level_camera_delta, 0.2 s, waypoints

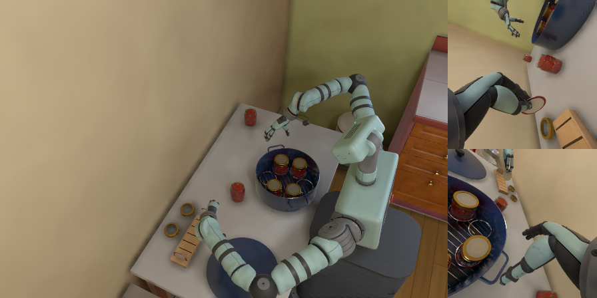R 190 1304 1182, 0 100 0, -97 0 -24, 81, tips 12 -10 103, 18 89 104, 3 90 106. L -113 1358 833, -27 87 42, -34 32 -88, 0, tips 13 -32 105, 18 -43 106, 4 -45 105. Base. Camera 2345, -3 76 65, 100 4 0

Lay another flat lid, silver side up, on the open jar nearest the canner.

R500500500t500500501i500499500m500500500 L538495547511500488500t502494498i500505498m500501500 B500500500
